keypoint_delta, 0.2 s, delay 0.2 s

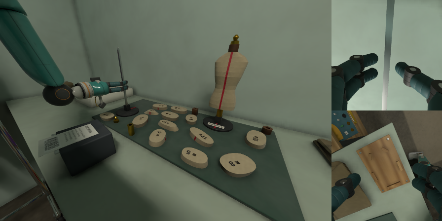R 448 -36 -246, 0 100 0, -83 0 -55, 72, tips 0 -46 146, 12 44 146, -12 44 146. L -209 98 536, 53 1 85, -85 0 53, 24, tips 0 21 145, 12 -20 147, -12 -20 146. Base. Head 52 24. Camera 1056, 0 40 92, 100 0 0

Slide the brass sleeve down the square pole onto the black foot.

R500500500504500502496500497i500500500m500500500 L491500487501502499508502492t500504500i500496500m500496500 B500500500
